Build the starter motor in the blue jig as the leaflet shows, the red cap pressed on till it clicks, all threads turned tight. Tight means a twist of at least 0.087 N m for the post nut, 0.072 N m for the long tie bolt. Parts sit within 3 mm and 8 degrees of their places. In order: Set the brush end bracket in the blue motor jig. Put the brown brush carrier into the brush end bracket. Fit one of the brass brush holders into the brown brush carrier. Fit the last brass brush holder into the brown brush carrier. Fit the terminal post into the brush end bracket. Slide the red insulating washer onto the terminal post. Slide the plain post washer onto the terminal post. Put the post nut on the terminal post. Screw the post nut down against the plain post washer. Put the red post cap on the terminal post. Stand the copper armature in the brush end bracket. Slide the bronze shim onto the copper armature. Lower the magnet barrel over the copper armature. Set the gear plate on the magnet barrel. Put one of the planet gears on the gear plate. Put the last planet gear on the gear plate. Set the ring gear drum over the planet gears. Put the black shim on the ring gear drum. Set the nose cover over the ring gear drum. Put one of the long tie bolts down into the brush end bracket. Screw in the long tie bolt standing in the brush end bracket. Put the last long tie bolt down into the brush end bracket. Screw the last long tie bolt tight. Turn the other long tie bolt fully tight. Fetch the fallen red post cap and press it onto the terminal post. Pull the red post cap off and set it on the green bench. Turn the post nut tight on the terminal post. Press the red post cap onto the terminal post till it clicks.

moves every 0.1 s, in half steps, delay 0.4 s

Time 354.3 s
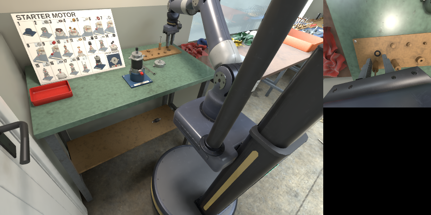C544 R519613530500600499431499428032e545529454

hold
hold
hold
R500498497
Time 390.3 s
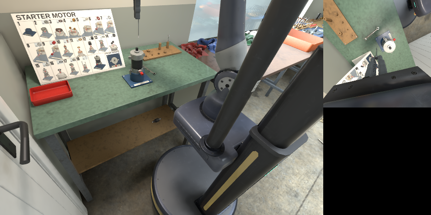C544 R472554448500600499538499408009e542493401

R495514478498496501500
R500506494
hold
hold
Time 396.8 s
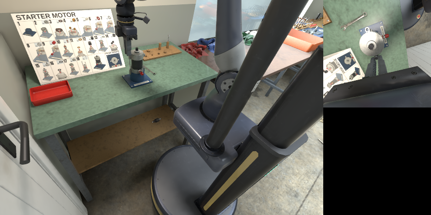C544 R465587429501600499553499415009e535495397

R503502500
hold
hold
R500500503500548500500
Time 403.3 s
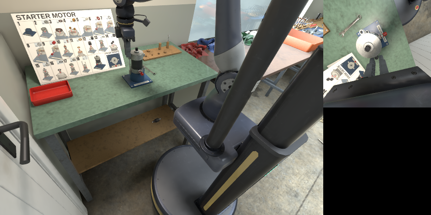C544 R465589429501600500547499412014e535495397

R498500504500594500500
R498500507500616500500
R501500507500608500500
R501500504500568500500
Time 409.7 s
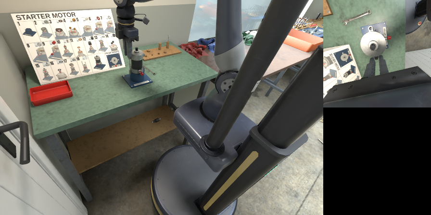C544 R465589428501600500572499431014e535495397

R498500507500616500500
R498500507500612500500
R501500504500570500500
R501500502500516500505
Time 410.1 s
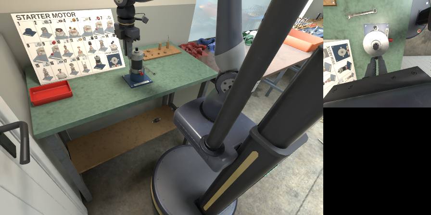C544 R465588428500600500569499428009e535495396

R503500497500454500500
R503500495500406500500
R506498495500386503500
R506498495498392501500
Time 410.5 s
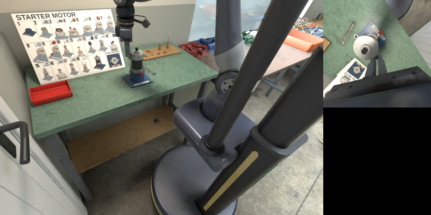C544 R465588429501600499513499401009e535495397

R506498498500432500500
R503500500500484500492
R501498502500544500500
R498498504500594500500
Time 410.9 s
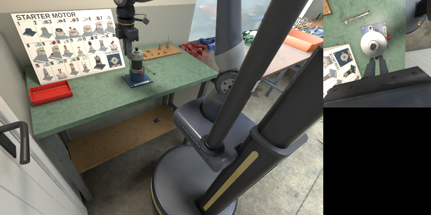C544 R465589428500600500573500431014e535495397

R498498507500614500500
R498498507500612500500
R501498504500570500500
R501498502500516500510
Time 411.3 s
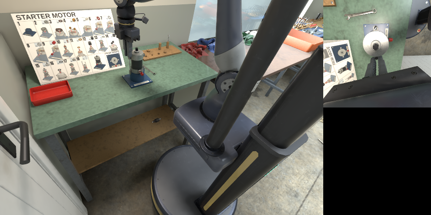C544 R465589428501600499569499428009e535495397

R503498497500454500505
R505500493501406502500
R508500493501386502500
R506498495500388500500
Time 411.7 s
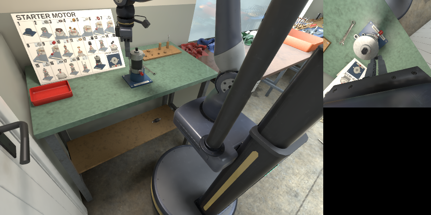C544 R465589429501600499513499401009e535495397

R505498496500430500500
R503498500500482500492
R500500503500546500500
R498500504500594500500
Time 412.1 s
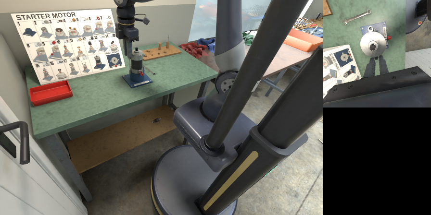C544 R465589428500600500572500430014e535495397

R498500507500612500500
R499500508500610500500
R501500504500572500504
hold
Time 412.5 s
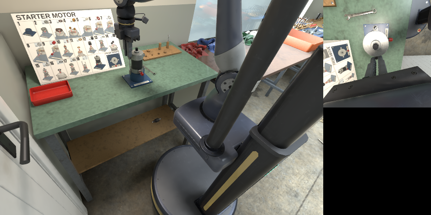C544 R465588428501600500569499427009e535495397

hold
R501500502500500500500
hold
hold
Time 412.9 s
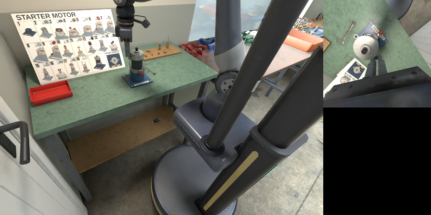C544 R465589429501600499512499401009e535495397

R503500497501450502510
R505500496501400502505
R506500495500384500500
R506498495500392500500
R505498496498430501500
R503498497498484501492
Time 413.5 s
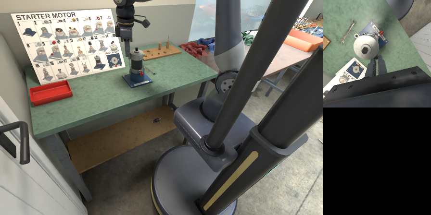C544 R465589429501600499526499404009e535495397

R500498503500546500500
R498498504500594500500
R498498507500614500500
R498498507500608500500
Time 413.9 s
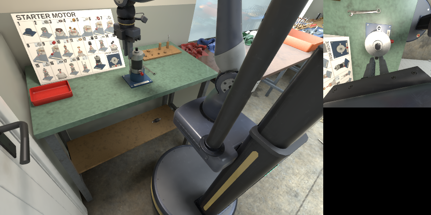C544 R465589428500600500584500446014e536494396

R500498506500572500504
R503498503500518500510
R504498499500454500505
R505500493500406500500
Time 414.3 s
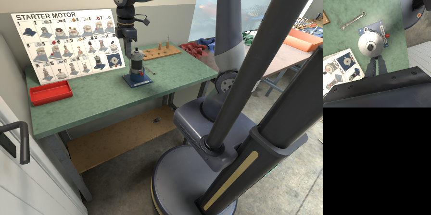C544 R465589429500600499543499410010e535495397

R506500492501386502500
R506498495501390502500
R506498498500432500500
R503500500500484500492
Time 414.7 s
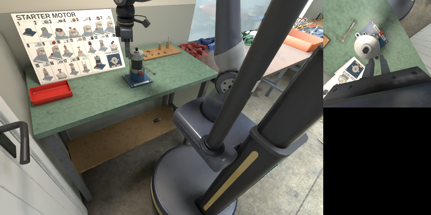C544 R465589429501600499528499404015e535495397

R500500503500546500500
R498500504500594500500
R498500507500614500500
R498500507500608500500
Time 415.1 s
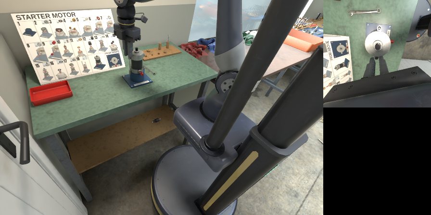C544 R466588428500600500584500446014e536494396

R501500504500568500500
R501498502500518500505
R502500499500454500500
R503500495501406502500
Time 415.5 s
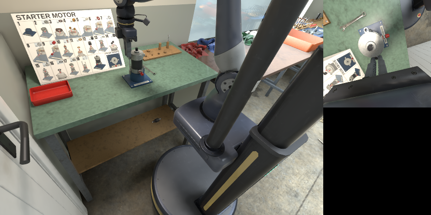C544 R465589429501600500541499409009e535495397

R506498492500386503500
R508496493498390501500
R506500498500430500500
R503500500500484500492
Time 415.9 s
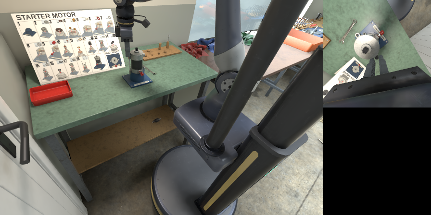C544 R465589429501600499527499404014e534495397

R500498503500546500500
R498498504500594500500
R498498507500614500500
R498498507500608500500
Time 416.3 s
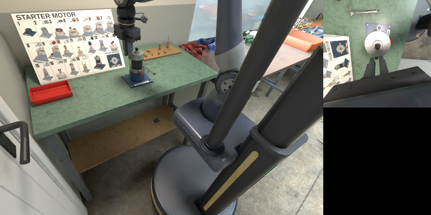C544 R466589428500600500584500446014e536494396

R501498504500568500500
R501498502500518500505
R503498497500456500500
R503498495500406500500
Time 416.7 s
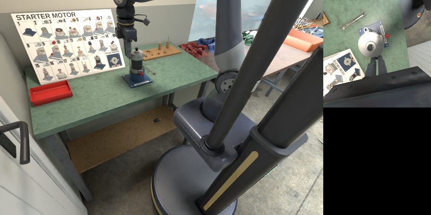C544 R465589429501600499542499409009e535495397

R506500495501386502500
R508500493500388503500
R507498496500432500500
R503498500500482500492
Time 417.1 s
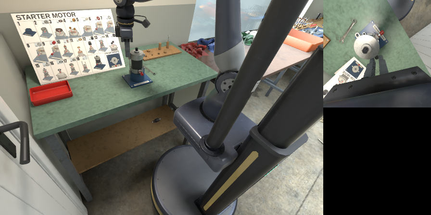C544 R465589429501600499527499404014e535495397

R500500503500546500500
R498500504500594500500
R498500507500614500500
R498500507500610500500
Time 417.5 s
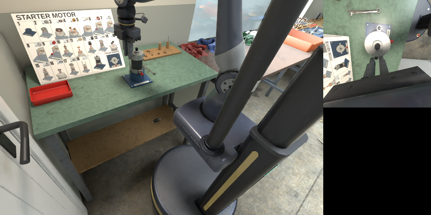C544 R466589428500600500584500446014e536494396

R501500504500570500500
R501500502500524500500
hold
hold
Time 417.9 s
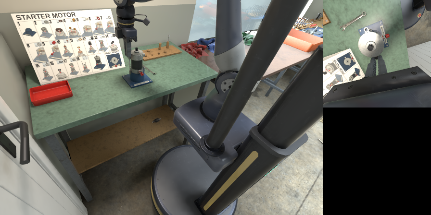C544 R465589429500600500542499409009e535495397

hold
R503500497500450500505
R503500495500400500500
R505498493498382501500
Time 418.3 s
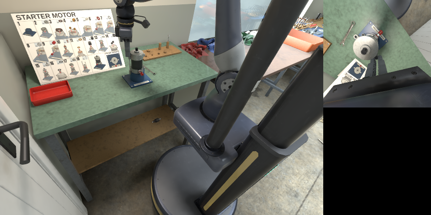C544 R465589429501600499512499401009e534495397

R506498495498390501500
R506498498500432500500
R504500499500482500492
R501500502500544500500
